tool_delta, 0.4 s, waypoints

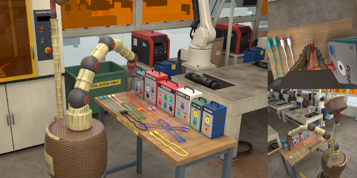R -39 889 2507, -11 98 15, 91 4 42, 14. Base. Camera 958, 0 34 94, 100 -1 0

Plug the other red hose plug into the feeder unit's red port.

R529483346494501530486
